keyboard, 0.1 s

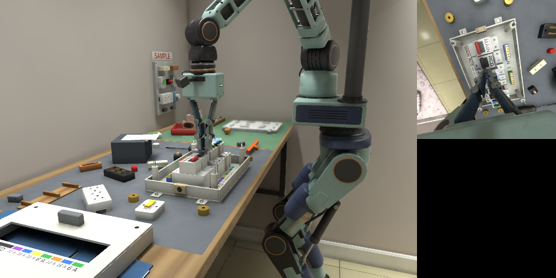R -13 205 804, 0 100 -1, -93 1 37, 7. Base. Camera 1093, 0 23 97, 100 2 0

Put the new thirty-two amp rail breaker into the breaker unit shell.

> f1 x7
